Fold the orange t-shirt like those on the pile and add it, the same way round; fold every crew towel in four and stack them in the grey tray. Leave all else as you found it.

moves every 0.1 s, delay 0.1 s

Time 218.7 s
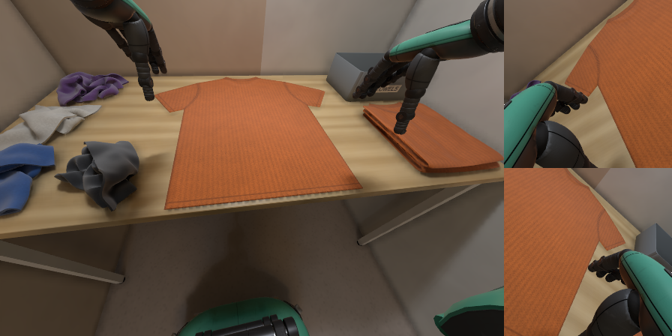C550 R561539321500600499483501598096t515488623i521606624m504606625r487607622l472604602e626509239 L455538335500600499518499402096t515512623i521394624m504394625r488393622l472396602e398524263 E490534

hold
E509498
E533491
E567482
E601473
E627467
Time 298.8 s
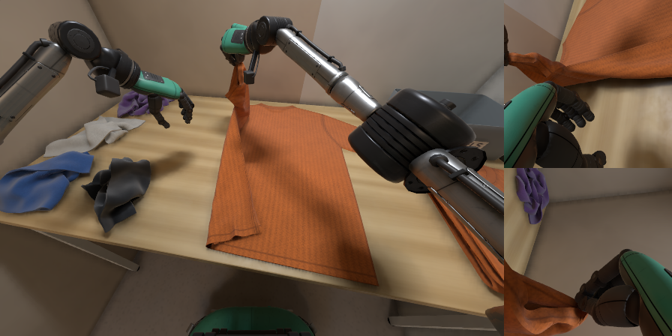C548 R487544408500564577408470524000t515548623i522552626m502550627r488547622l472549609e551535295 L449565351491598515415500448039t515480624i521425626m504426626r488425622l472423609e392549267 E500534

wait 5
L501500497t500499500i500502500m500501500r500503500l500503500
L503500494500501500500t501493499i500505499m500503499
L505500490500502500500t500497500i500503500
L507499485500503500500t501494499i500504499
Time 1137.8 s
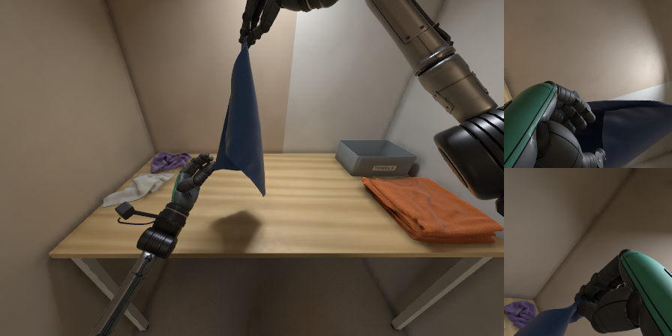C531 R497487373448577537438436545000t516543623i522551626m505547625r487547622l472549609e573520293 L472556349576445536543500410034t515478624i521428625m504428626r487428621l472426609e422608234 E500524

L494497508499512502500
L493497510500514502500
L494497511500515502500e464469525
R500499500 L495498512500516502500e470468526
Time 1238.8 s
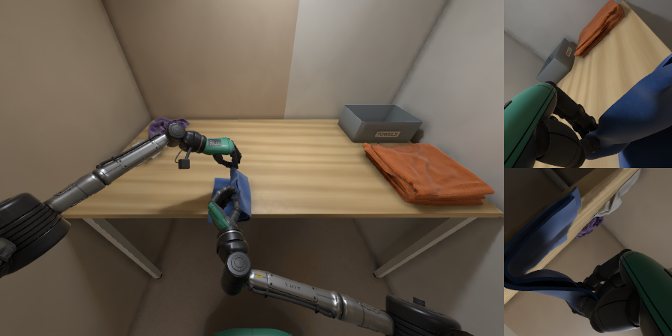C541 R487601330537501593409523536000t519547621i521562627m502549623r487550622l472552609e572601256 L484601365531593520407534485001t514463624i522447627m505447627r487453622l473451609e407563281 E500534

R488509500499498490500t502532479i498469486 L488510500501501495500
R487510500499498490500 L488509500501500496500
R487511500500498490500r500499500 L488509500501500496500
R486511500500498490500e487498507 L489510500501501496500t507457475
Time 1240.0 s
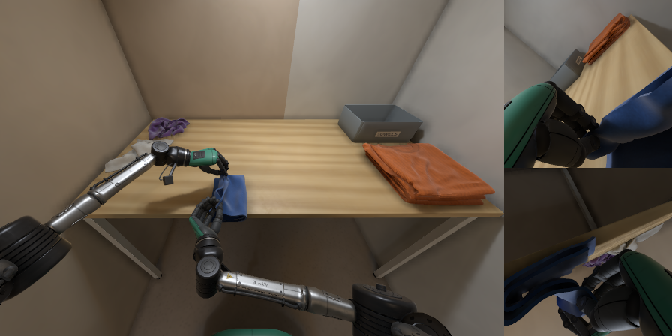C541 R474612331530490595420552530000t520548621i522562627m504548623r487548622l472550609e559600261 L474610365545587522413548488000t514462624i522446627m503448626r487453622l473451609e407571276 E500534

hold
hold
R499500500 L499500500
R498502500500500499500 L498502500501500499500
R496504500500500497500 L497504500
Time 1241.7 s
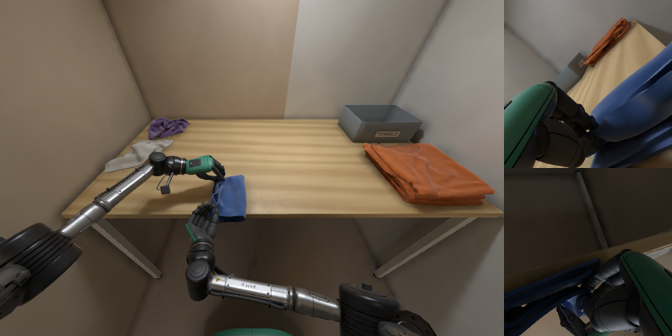C541 R470618331529486595429563531000t520548621i522562627m504548623r487548622l472550609e553600261 L470617365550583523416554489000t515461624i522445627m503448626r487453622l473451609e410575275 E500534

hold
Rt501531480i497469486
R501499499t499520488i498477490m501500498r500505500l499505500
Rt496498499i499492496m500511501r500513500l499512501
R501498498t495481503i499503498m500518502r500516500l499515500
R501498497t494478504i498504499m500517503r500510500l501514500
R501498496t495478503i499504499m500515503r500508500l501508499
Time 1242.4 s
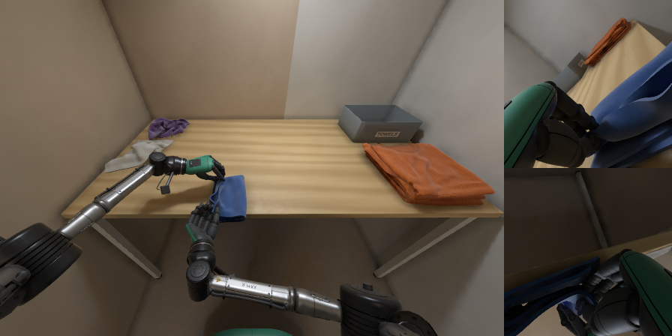C541 R471618330529486595429563531008t517539623i522564625m504559624r487561622l471563610e553600261 L470617365550583523416554489000t515461624i522445627m503448626r487453622l473451609e410575275 E500534

R500498496t498491501i499503499m500510502l501504499
R499498496t500499500i499500499m500508501
R499498495m500506501l500501500
R499499494i499497500m500504501
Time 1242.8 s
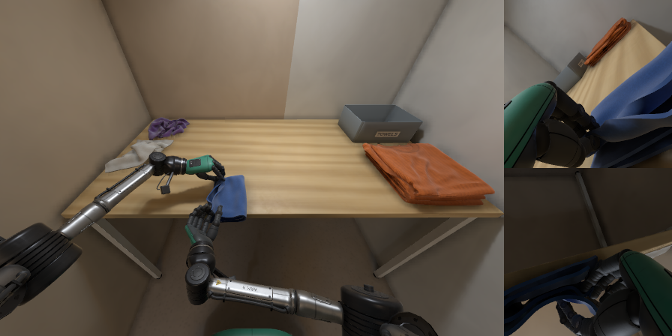C541 R471617329529486595429563531029t515525624i521570625m504569625r487567622l472568609e554600260 L470617365550583523416554489000t515461624i522445627m503448626r487453622l473451609e410575275 E500534

R498499493t500501500i499496500m500503501
R498499492t500501500i499495499m500502501
R498499492i500494499m500501501
R498499492i500495499m501500501
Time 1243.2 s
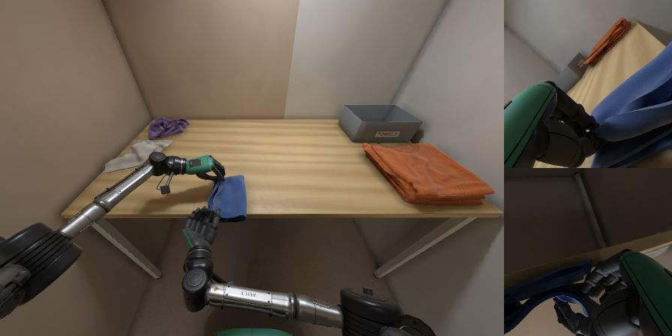C541 R470617326529486595429563531028t515527624i521569626m504570626r487567622l472569609e553601259 L470617365550583523416554489000t515461624i522445627m503448626r487453622l473451609e410575275 E500534

R498500492m501499501
R499500491i500497500m501499500
R499500491m500498499
R500500491m500497499 L500500500
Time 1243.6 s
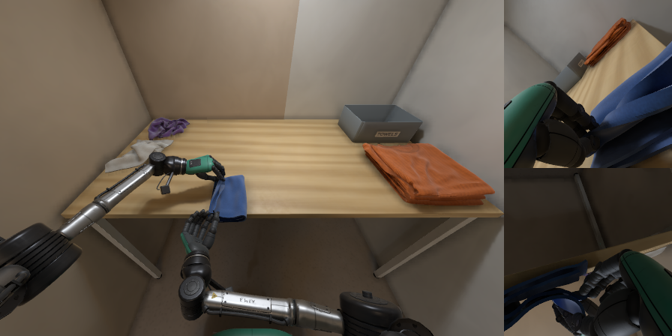C541 R469617322529486595429563531024t515527624i521564625m504569626r487567622l472569609e553601258 L470617365550583523416554489000t515461624i522445627m503448626r487453622l473451609e410575275 E500534

R500500493i500502500
R500500494
R500499497
hold
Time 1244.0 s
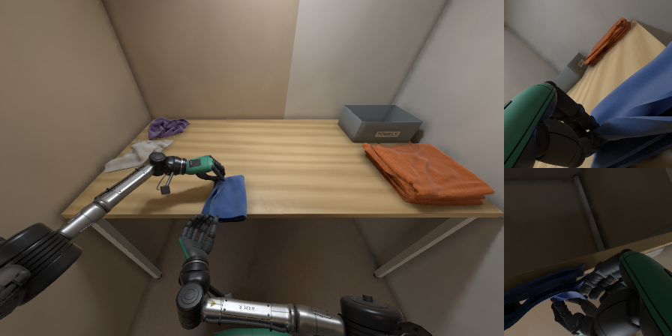C541 R469617319529486595429563531024t515527624i521565625m504567626r487567622l472569609e553602257 L470617365550583523416554489000t515461624i522445627m503448626r487453622l473451609e410575275 E500534

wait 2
R500500500500500501500t500495500i500506501m500505500r500506500l500505500 Lt506462479i496527487m502512493r500498500l499498500
R500500500500500502500t500489500i500512501m500511500r500511500l500511500 L498500499t503481491i498508496m501501496r500492500l499493501
R501500499500500503500t500484500i500516500m500515500r500513500l500516500 L497499499t501505500i499492499m501487500r499482500l499482501
R501499498500500504500r500511500 L496499499t501515501i499487499m501487500r500480500l500479500
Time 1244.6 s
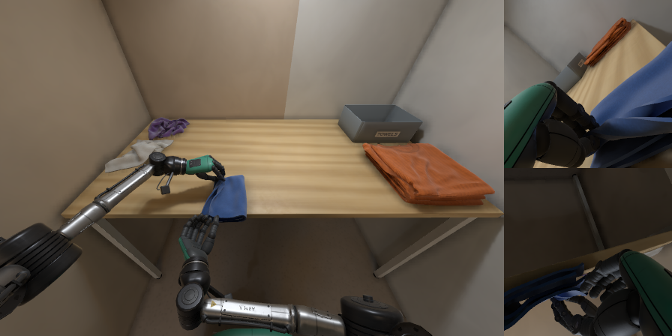C541 R469617319529486595428563531029t515525624i521569626m504570626r487570622l472572609e553602257 L470617365550583523416554489000t514461624i522445627m502448626r487452622l472450609e409575275 E500534

R501499498500501506500 L497498500t501518501i499487497m502485499l501486499
R501500498500501508500 L497497500t500514500i499490498m501492499l501493499
R502500498500501510500i500501500 L496497499t500504500i500497500m500497500
R502500498501501512500 L495497499t500499500
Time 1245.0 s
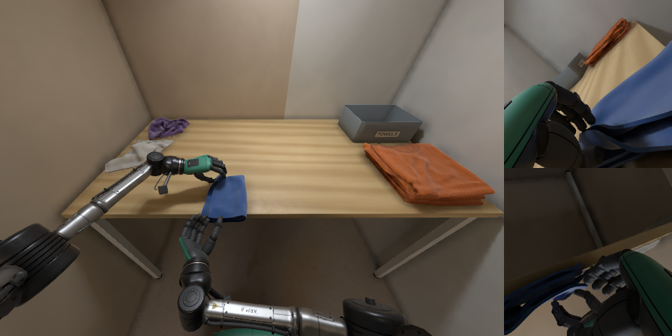C541 R470617319531489595423556531057t515511624i521583625m504583626r487583622l472586609e554603256 L469617365550583523416554489031t515477624i521430624m504430625r487431622l472429609e409575275 E500534

R502499497501501514500r500501500e506500499 L495498499t500496500i500498501m500499500r500502500l500501500
R502499497501501515500 L495497499t501489498i500502499m500502499r500504500l500503500
R502499497501501516500 L495497499t501485497i500505499m500504499
R503501497501501518500 L494496499t501489498i500505499e495496500
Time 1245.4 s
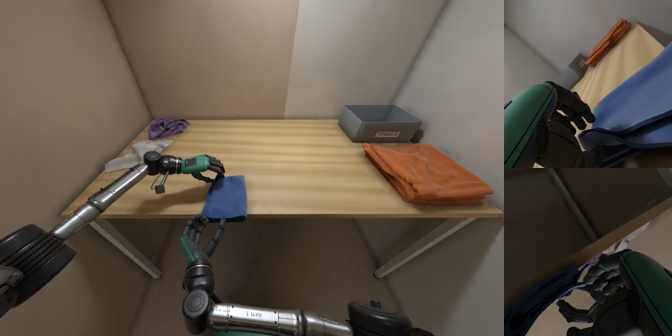C541 R471617318533494594416543532058t515510624i521583625m504583626r487584622l472586609e557603255 L467616365550583523416554489031t515475624i521429626m504430625r487431622l472429609e408574274 E500534

R504500497501502519500 L494494499t500496500i500502500m500502500l500502500e495495500
R504500497501502519500 L494492500t500501501m500501500r500502500l500503500e495496499
R503500498501502519500 L495490500t499503501r500503500l500503500e495496499
R503501498500501519500 L495490499t499512502i500498501m500497501r500496500l500496500
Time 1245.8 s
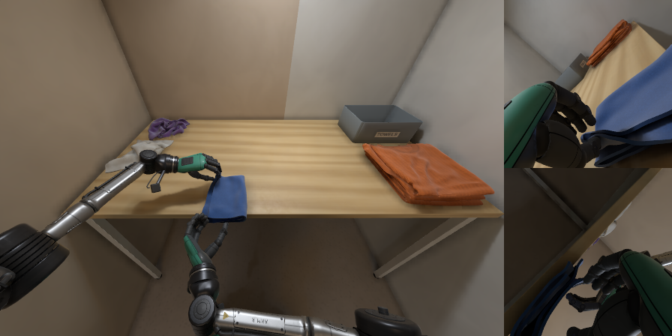C541 R472617317536503593408517535058t515510624i521583625m504583626r487584622l472586609e560604252 L464614365550583523416554489015t516464622i521433625m504434625r487434622l472433609e406573274 E500534

R503500499500501519500 L498491499
R504501499500501519500 L500495500500500501500l500495500
R504502499500502518500 L502497500500500502500m500499500
R504502499500502518500 L503496500500500503500
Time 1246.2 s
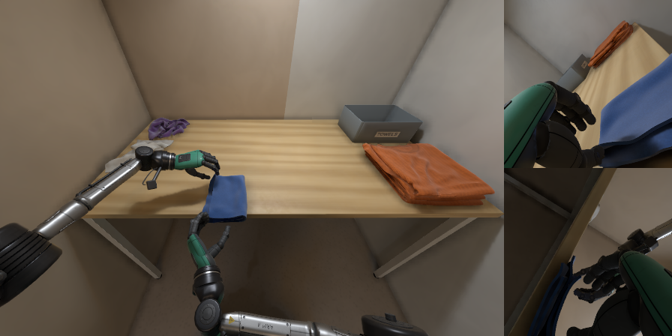C541 R473618316535513593407491537058t515510624i521583625m504583626r487584622l472586609e562605250 L463611364550584523416553489028t515475624i521431626m504431626r487431622l472429609e404571273 E500534

R504502499500502519500 L504495500499500504500
R505502499500502519500 L506493500499499505500
R504502499500502519500 L508492500499499506500
R504503499500502519500 L508492499499499506500
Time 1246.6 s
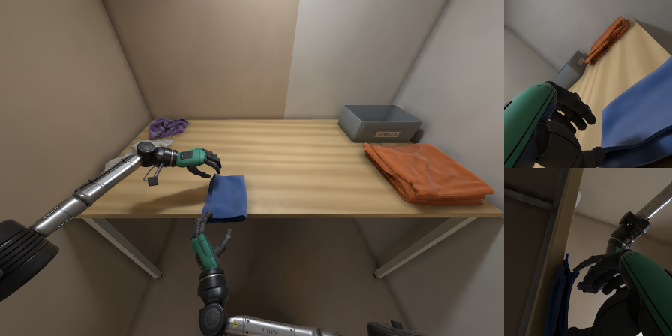C541 R475619316533523592414467539058t515510624i521583625m504583626r487584622l472586609e564605248 L465609364545586522413548488029t515476624i521431626m504431625r487431622l472428609e403570274 E500534

R504503500500501519500e503500500 L508492499498499507500
R504502500500501519500 L509493499498499507500
R504502500500502519500 L510494499499499508500
R504502500500502519500 L510495499499499507500
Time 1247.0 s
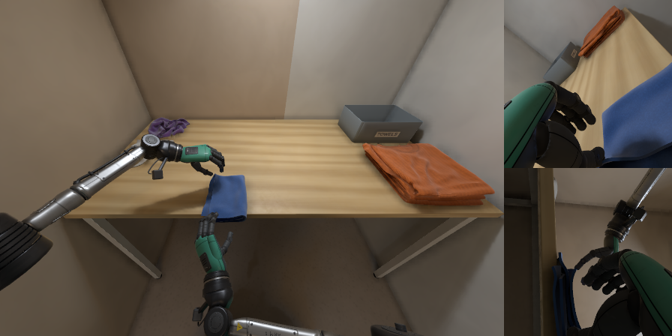C541 R476621316527532591427445541058t515510624i521583625m504583626r487584622l472586609e565605247 L468606364536591521409540486029t515476624i521431626m504431625r487431622l472428609e402566275 E500534

R504502501500502519500 L510496499498499507500
R504502501499502519500 L511499498498499507500
R503502501499501519500 L512499498498499508500
R503502501499501519500 L512499498498499508500
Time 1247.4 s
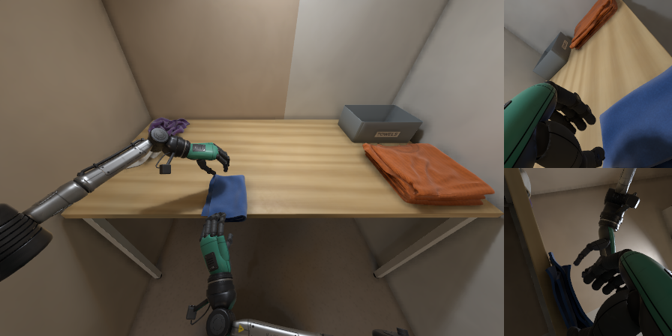C541 R478622316520539590446428543058t515510624i521583625m504583626r487584622l472586609e565606245 L471605363526595519406530484029t515476624i521431626m504431625r487431622l472428609e403563277 E500534

R504502502500502518500 L512499498498499507500
R503502503499502518500 L512500498498499507500e505490508
R503502503499501517500 L513501497497499507500
R503502503499501516500 L513501497497499507500
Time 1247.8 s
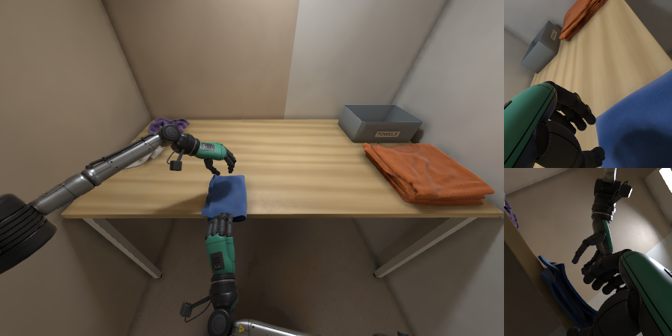C541 R479623317510544589467417545058t515510624i521583625m504583626r487584622l472586609e564606244 L476606363516597516404519482029t515476624i521431626m504431625r487431622l472428609e404560280 E500534

R503502502500501514500 L513503496498499507500
R501501502500501513500 L513503496498499507500
R501502502499501511500 L512502496498499506500
R502502502499501509500 L510503497498499505500
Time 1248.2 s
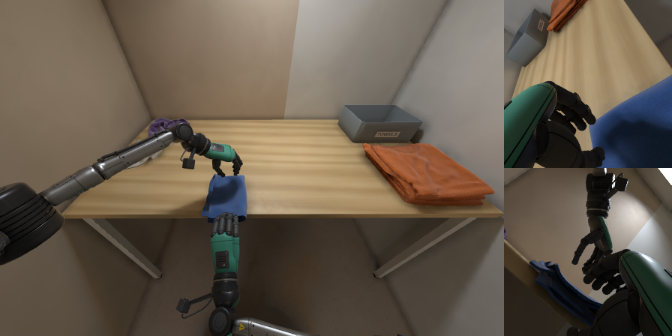C541 R479624318503546589484413546058t515510624i521583625m504583626r487584622l472586609e564606243 L480607361507599513402510480029t515476624i521431626m504431625r487431622l472428609e408558284 E500534

R502501501500501507500 L509503498499500504500
R501500501500500506500 L507503498499500504500
R500500501500500504500 L505501499
L503501499
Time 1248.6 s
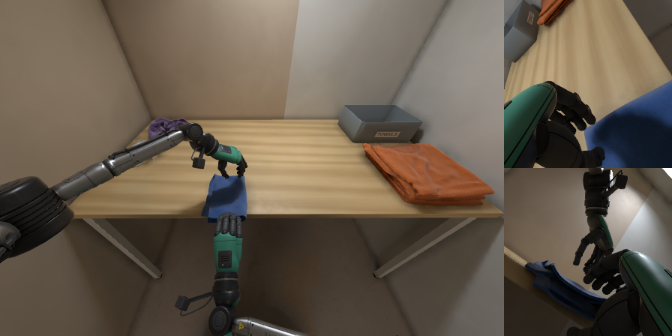C541 R480625318497547588496412547058t515510624i521583625m504583626r487584622l472586609e563607243 L484608360499599511402501479029t515476624i521431626m504431625r487431622l472428609e411557286 E500534

L501500499500500501500
hold
hold
L500500500
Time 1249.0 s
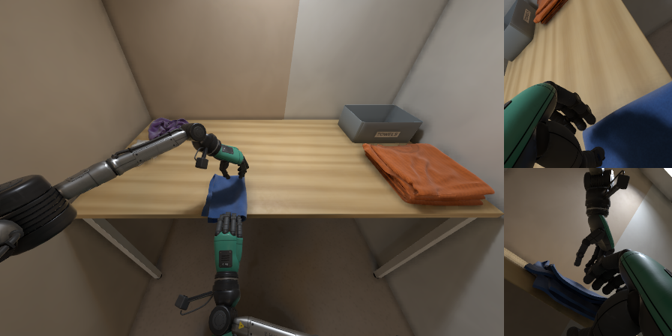C541 R480625319497547588498412547058t515510624i521583625m504583626r487584622l472586609e563607243 L485608360498599510402500479029t515476624i521431626m504431625r487431622l472428609e411557286 E500534

R500500502t500503500i500497500m500497500r500497500l500497500
R499501516t500505500i500495500m500494500r500495500l500495500e497498511 L500501500
R498503529t500505500i500495500l500495500e493496517 L501501500499500500500
R499504527t500504500i500495500m500495499r500495500l500495500 L501503500498501501500
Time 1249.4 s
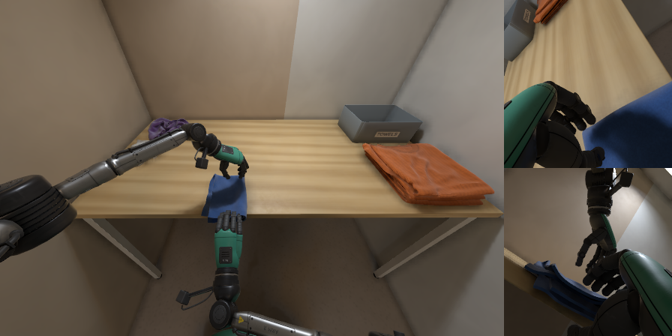C541 R479625323497547588498412547051t515513624i521580625m504579626r487580622l472582609e563606245 L485608360498599510402500479029t515476624i521431626m504431625r487431622l472428609e411557287 E500534

R500504516t500504500i500496500r500496500 L501504499498502502500
R500503508t500507499i500496499m500497499r500493500l500494500 L501506498497502502500
R500502506t500501500i500499500m500499500r500499500l500499500 L501506498497503502500
R501502506t500505499i500497500m500499500r500496500l500497500 L501507499497503502500
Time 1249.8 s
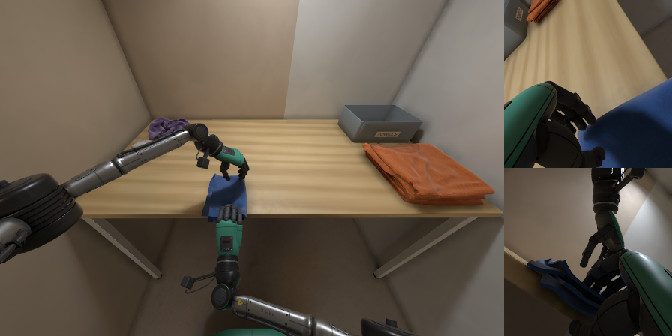C541 R479627329497547588498412547040t515519624i521575625m504575625r487574622l472576609e560605249 L485611359496600507402497481029t515476624i521431626m504431625r487431622l472428609e413557287 E500534

R501501505t500499501i500501501m500501501r500502500l500502500 L501508499497502502500
R500499503t500499500 L502509500497502502500
R500497501r500503499 L501509500497501502500
R500495501 L501509500498501501500
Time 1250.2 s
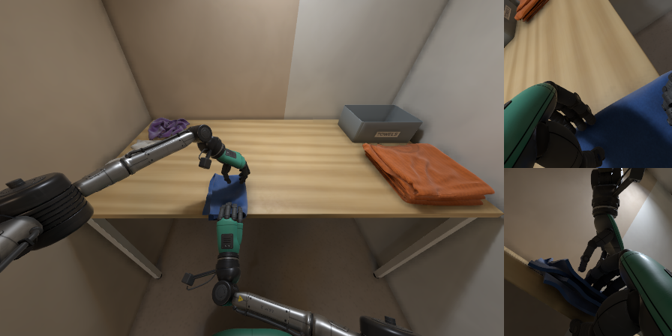C541 R479627331497547588498412547041t515519624i521576626m504576626r487576622l472577609e560605249 L486614359493600502401493485029t515476624i521431626m504431625r487431622l472428609e417557289 E500534

R500495500 L500510500498500501500
R500496500500500501500r500499500 L500510500498500501500
L501508500
R500499500 L500506500499500500500
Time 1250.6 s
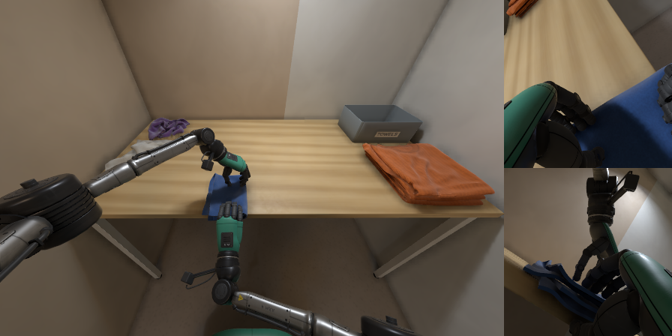C541 R479625331496547588498412547042t515519624i521576626m504576626r487576621l472578609e560605249 L486618359492600499401492485029t515476624i521431626m504431625r487431622l472428609e420559290 E500534

L500504500
Li500499500
hold
L499502500
Lm500499500
Rt500502500i500495499m500496499r500498500l500497500 L499501500i501499500r500499499
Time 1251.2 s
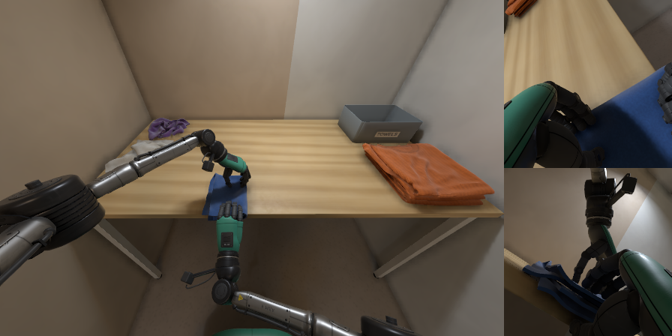C541 R479625331496547588498412547042t515519624i521576626m504576626r487576621l472578609e560605250 L486619359492600499401492486029t515476624i521431625m504431625r487431622l472428609e420559290 E500534

Rt500504500i500493499m500494499r500496500l500495500 L499496500
R500501499t500504500i500494500m500495500r500496500 L499490500r501499500
R500502498t500504500i500496500m500496500r500496500l500495500 L499483500m501500500e497491503
R500503498t500503500i500496500m500496500r500496500l500495500 L500480500r500501500e496488502
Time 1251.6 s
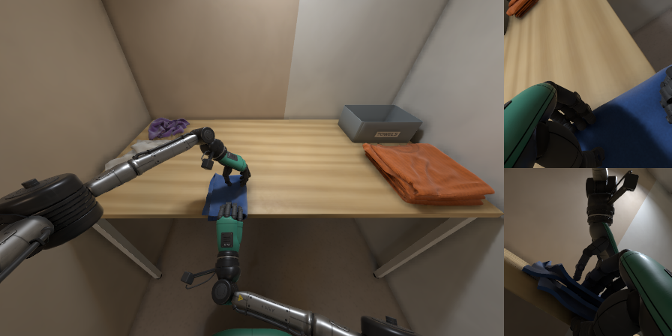C541 R479625331496547588498412547033t515522624i521570625m504571625r487572621l472573609e560605249 L486616359492600499401492486030t515476624i522430625m504430625r488429621l472428609e420559290 E500534

R500502497t500503500i500495500m500495500r500496500l500495500 L499483500500499499500i499500500
R500501496t500504500i500495500m500495500r500496500l500495500 L496488500501498498500m499500500
R500500495t500504500i500494500m500494500r500496500l500495500 L491488501502495496500
R500499495t500504500i500493499m500494499r500496500l500495500 L486484502503493494500
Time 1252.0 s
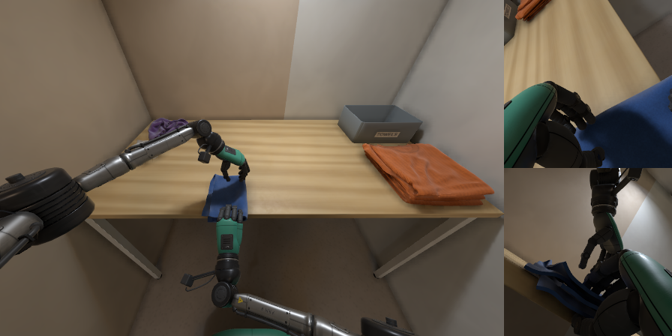C541 R479626330496547588498412547027t515525624i521567626m504568626r487568621l472567609e560605249 L485611359493600499402493484030t515476624i521430625m505430625r487430621l472428609e417556290 E500534

R500498495t500504500i500492499m500493499r500495500l500494500 L480479502503491492500
R500498496t500504500i500492499m500493499r500495500l500494500 L476475501504489490500
R500498496t500504500r500495500l500494500 L472475500505487489500
R500497497t500504500i500493499m500494499r500495500l501494500 L471477498505487489500
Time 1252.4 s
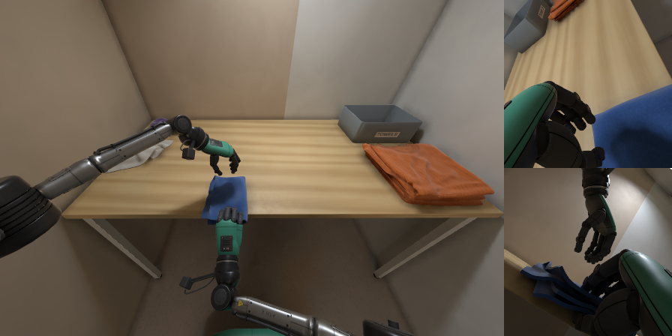C541 R479624328496547588498412547017t515530624i521561626m504562626r487563622l472559609e561605248 L477601360505600505405506470030t515476624i521430625m504430625r487430621l472428609e407555284 E500534

R500497498t500505500i500493499m500493499r500495500l501494500 L469480497504487491500
R501498499t500505500i500493499r500495500l500494500 L468480497503487493500
Rt500506499i500493499m500493499r500494500l500494500 L467481497503486494500e473491474
Rt500502499i500492499m500493499r500494500 L466483497503486494500e474490473
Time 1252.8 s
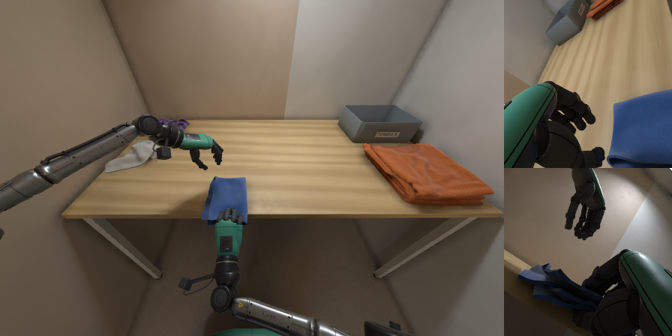C541 R479623327496547588498412547012t515531625i522558626m504559627r487557622l472552610e561605248 L464593359515598513414520453030t515476624i521430625m504430625r487430621l472428609e394554273 E500534

Ri499497499m500492499r501494499 L464484496503487493500e476490471
Rt501520494i499488496m500493497r501494499l500501500 L462485496503487493500
Rt504537485i498481491m501490494 L461486496503487494500
Rt506548475i498474487m501487492 L462490496503488494500
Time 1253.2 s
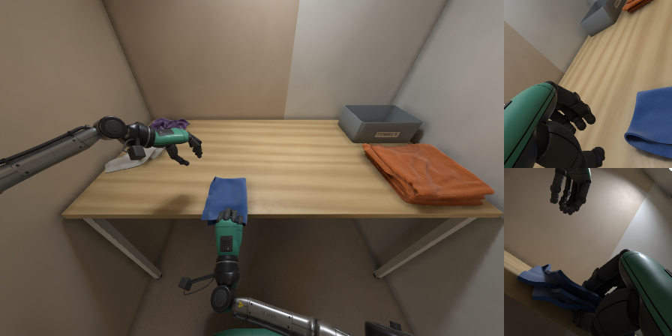C541 R479623328496547588498412547009t515532625i521556626m504556627r487552622l472550610e562606248 L450586358521595521427530438030t515476624i521430625m504430625r487430621l472428609e384550261 E500534

R500501500r501492496 L467491497503489495500
Ri499473487m501485492l500499500 L472494497502491496500
Rm501484492 L481496498501494497500
Ri498472486 L488499499501496499500
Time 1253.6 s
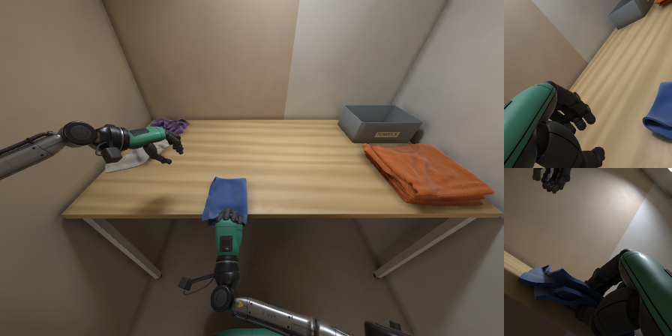C541 R479623328496546589498411546005t515536624i521557626m504557627r487552622l472550610e562605248 L438583357524593527438536430030t515476624i521430625m504430625r487430621l472428609e378547251 E500534

Rt506543475i498471486 L495499500
Rl500499500 L498500500500500500500
hold
Rm501483492
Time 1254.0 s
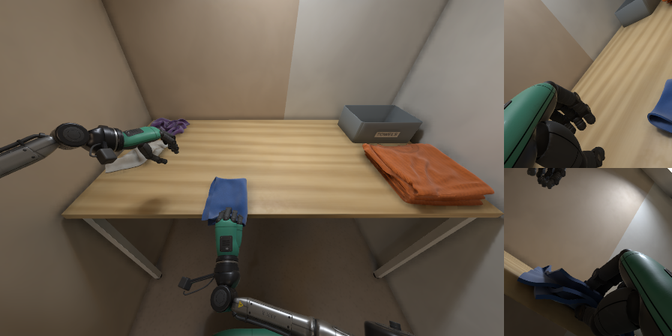C541 R479623328496546589498411546005t515536624i521557627m503557627r487551622l472549610e561605248 L435583356524593529441537429030t515476624i521430625m504430625r487430621l472428609e377546249 E500534

hold
R500501500
R500500500498500500500t506544475i497470486
R500497500
